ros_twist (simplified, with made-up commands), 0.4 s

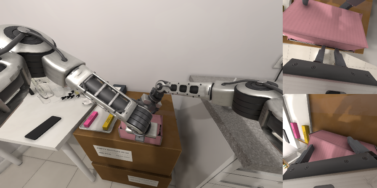R 530 41 802, -2 50 -87, 23 -84 -49, 110. L 390 20 813, 41 -5 -91, -12 -99 0, 30. Base. Camera 128 8 1206, 83 7 -55, 9 -100 0

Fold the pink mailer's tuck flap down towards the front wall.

right_twist: {linear: {x: 0.000, y: 0.000, z: -0.003}, angular: {x: 0.00, y: 0.00, z: 0.00}}
right_gripper: {position: 0.110}
left_twist: {linear: {x: -0.034, y: 0.013, z: 0.020}, angular: {x: 0.00, y: 0.00, z: 0.00}}
left_gripper: {position: 0.030}
cmd_vel: {linear: {x: 0.000, y: 0.000}, angular: {z: 0.000}}
